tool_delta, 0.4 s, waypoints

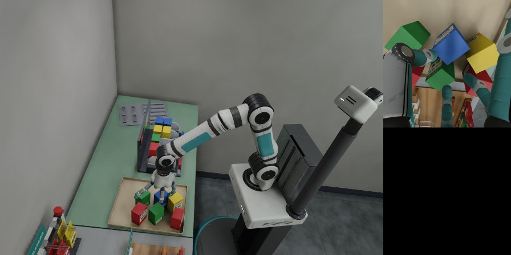R -1 1082 774, -1 100 0, 66 1 -75, 58, tips 0 -37 146, 111 -36 131, 22 30 147, -22 30 147, -111 -36 131. Base. Camera 1228, 9 65 75, 99 -13 0

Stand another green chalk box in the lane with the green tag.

R455540513498500486499i502500498m500500500r500500499l499499499 B500500500
